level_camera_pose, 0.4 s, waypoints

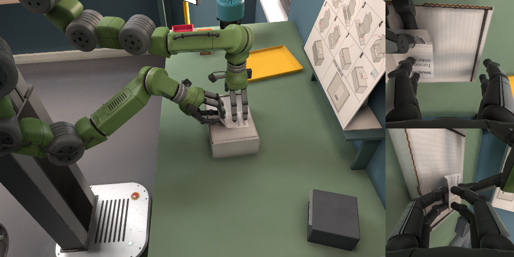R 33 700 737, 75 65 8, 65 -76 6, 5, tips 18 -11 147, 18 10 146, -18 9 146, -18 -11 146. L 94 721 814, 1 100 5, -10 -5 99, 126, tips 18 74 147, 18 -76 146, -18 -74 147, -18 74 147. Base. Camera 1633, -6 72 69, 100 8 0
R508675434575565508565424506005t500500500i500500500m500500500r500500500 L524680454501600505490495599126t500500500i500500500m500500500r500500500 B500500500

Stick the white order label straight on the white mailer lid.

R508675434575565508565424506020t500492499i500506500m500507500r500490500 L523682454499600509490491599117t500501500i500511504m500499499
